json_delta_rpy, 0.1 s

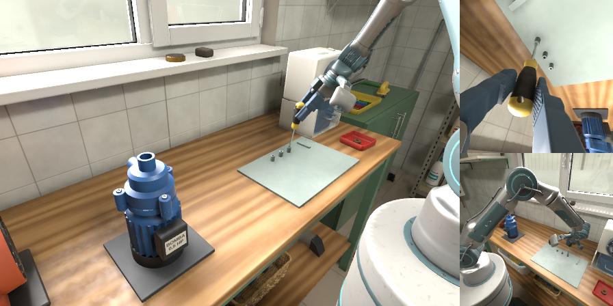R 636 -73 170, 22 50 -84, -93 36 -3, 32. Base. Camera -127 487 539, 81 -31 -50, -35 -94 3

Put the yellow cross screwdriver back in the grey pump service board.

{"arm": {"position": {"x": -0.2, "y": 0.1, "z": 2.6}, "grip": 0.25}}
